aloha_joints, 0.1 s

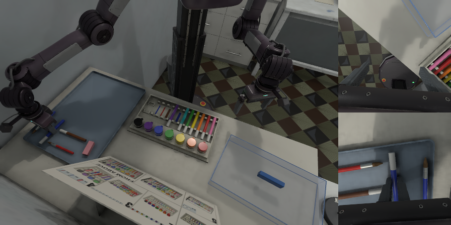R joints 13 41 52 38 -50 -74 -153, 324 -700 17, 0 0 -100, -64 -77 0, 11. L joints 1 -7 -11 103 -22 -106 33, 433 95 98, 0 0 -100, 0 -100 0, 110. Torso joints 828. Base. Camera 780 -326 670, -56 14 -82, 22 98 2
[0.018, -0.114, -0.200, 1.797, -0.390, -1.857, 0.578, 1.00, 0.233, 0.710, 0.902, 0.669, -0.864, -1.287, -2.673, 0.10, 0.828, 0.000, 0.000, 0.000]

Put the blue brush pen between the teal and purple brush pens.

[0.018, -0.115, -0.199, 1.798, -0.390, -1.858, 0.578, 1.00, 0.237, 0.694, 0.920, 0.687, -0.834, -1.310, -2.709, 0.00, 0.828, 0.000, 0.000, 0.000]
